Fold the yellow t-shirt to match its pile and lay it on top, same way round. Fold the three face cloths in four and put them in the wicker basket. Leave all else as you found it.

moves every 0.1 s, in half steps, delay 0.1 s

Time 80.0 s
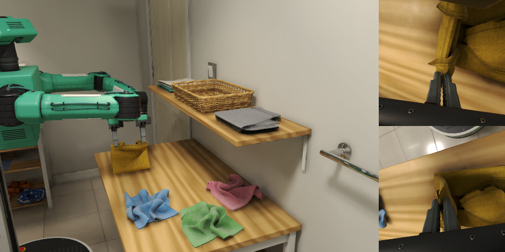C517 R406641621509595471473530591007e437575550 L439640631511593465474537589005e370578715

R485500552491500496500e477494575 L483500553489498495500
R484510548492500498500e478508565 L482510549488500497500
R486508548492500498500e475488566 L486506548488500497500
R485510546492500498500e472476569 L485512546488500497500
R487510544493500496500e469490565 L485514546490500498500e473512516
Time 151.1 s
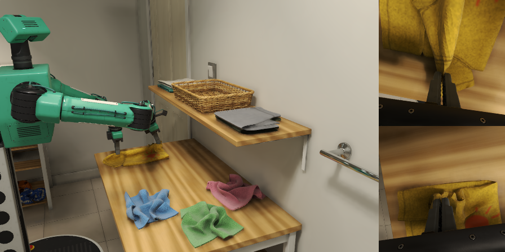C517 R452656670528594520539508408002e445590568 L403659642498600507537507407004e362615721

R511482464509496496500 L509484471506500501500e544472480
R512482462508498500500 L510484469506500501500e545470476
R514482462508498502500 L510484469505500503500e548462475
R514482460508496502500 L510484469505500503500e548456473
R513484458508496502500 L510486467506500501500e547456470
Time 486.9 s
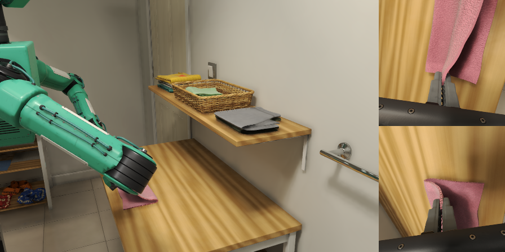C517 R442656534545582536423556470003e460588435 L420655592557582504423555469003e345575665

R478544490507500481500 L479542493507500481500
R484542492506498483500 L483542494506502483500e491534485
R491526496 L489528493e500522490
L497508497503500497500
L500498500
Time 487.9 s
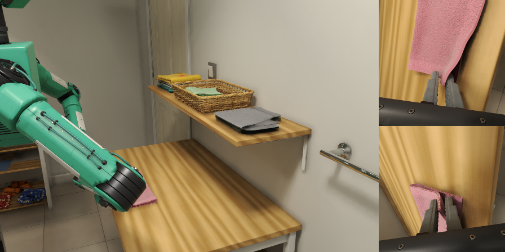C517 R437666532556572541432568473013e454598435 L415665590569572508432568473013e341585661

R498490500 L498490500500500502500
R494488499499500504510 L497486497499500504510
R487490493496500507500 L487490493496500507500
R480494491495500511500 L478496490495500511512
R470496488494500517500e506492501 L470496488494500517500
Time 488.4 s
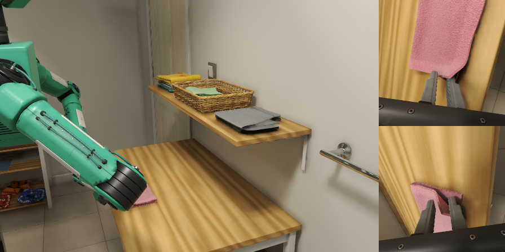C517 R435664532553575539429565472023e454597434 L414663590566575507429565472024e341583662

R467494485493502521507e508488500 L467492485493500521505
R472482487490502522500 L472480489490500522500
R478472490490500524500 L476470490490500522500
R485476494 L487476493494500515500
R495490497499500506500
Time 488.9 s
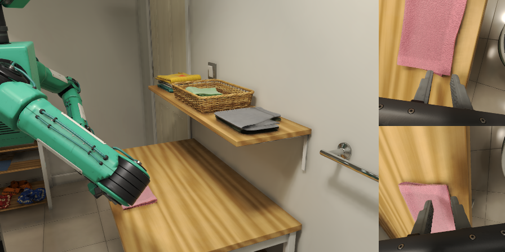C517 R428660529538586533418548468030e456594434 L406659587551586501418548468030e341578664

L499498498500500502500
hold
hold
R509492506495486503500 L496490499497488503500
R521482514492472508503 L494484499496476509503
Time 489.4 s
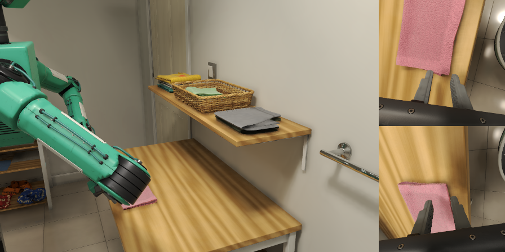C517 R428659529536587533418546467030e457593433 L406659587549587501418546467030e342577664

R528478519491468510500 L493482494493470511500
R526480519491468510503 L496484493493468511505
R524482518491466510500 L496484493495470511500e525508492
R522484518489466510500 L496486491495470511506e527508492
R520486517489468510500 L499488489494470509500e525512490
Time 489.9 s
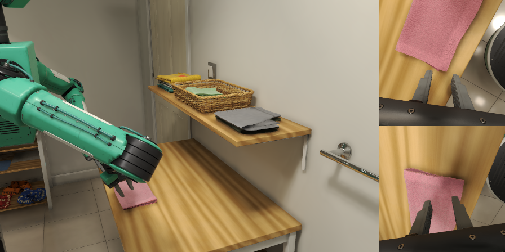C517 R435655534518592534429536439034e465579435 L405654586539592508426536443036e345579663

R520488519491468510503 L499490489494470509500
R520490519491468510500 L500490490493470511500
R518490519491468510500e520450534 L501492488493470511503
R516492518489466510500 L501494486495470511500
R516494518489466510504 L502496484495470511500
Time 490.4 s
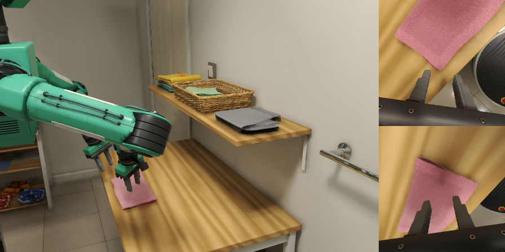C517 R441652539500596528448524418037e471566442 L405652583527596511443526422039e351582660

R514496518492468508500 L504498484492468506500
R514498518493468504500 L506500485491466504504
R511500521491468502500 L508500484492466500500
R510502527492468500503 L514502479492466500500
R509504531494470500500 L518504478492466498500
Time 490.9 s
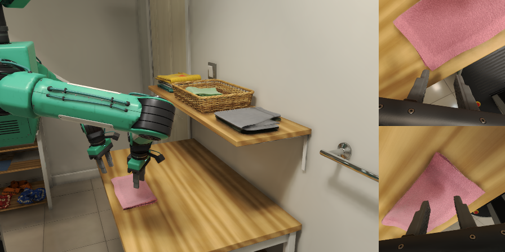C517 R444652545488598517474514404044e474559452 L407652579519597511468517407043e355588656

R506506532494470500500 L521506474492466498503e520524478
R503508536492468500500 L525506473492466498500e522522477
R502508540492468500504 L528508472492466498500e521526474
R500512541494468499500 L528512470490466498500e520530470
R498514543494470499500 L531514468490466498504
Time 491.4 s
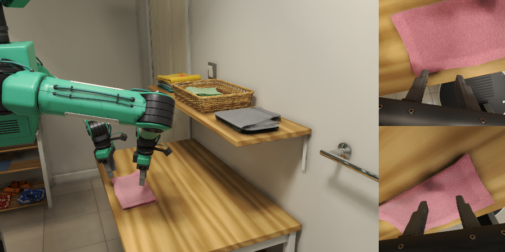C517 R446655555484598507503507400048e473559468 L414655573517598509499510400046e360595650

R497514545492470500500 L535512467492466498500
R496514549492468500504e479510575 L537514466492466498500
R494518548494468499500 L538518464492466498500
R493518544494472499500 L535518466492468498500
R493510527496482499500 L522510477494480499500
